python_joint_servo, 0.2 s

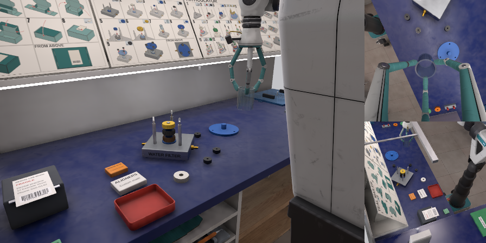R joints 88 73 -80 91 -91 97 -114, 493 -424 210, 0 0 -100, 67 -74 0, 53, tips 0 -32 199, 29 17 199, -29 18 199. Torso joints 453. Base. Camera -56 272 408, 75 -56 -35, -60 -80 -2
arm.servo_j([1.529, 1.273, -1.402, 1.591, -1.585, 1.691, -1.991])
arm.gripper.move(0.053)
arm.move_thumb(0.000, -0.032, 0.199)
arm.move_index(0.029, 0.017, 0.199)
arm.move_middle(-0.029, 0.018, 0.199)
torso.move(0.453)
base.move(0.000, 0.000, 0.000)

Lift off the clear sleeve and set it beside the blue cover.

arm.servo_j([1.423, 1.304, -1.437, 1.594, -1.619, 1.560, -2.019])
arm.gripper.move(0.039)
arm.move_thumb(0.000, -0.020, 0.196)
arm.move_index(0.012, 0.007, 0.194)
arm.move_middle(-0.012, 0.006, 0.195)
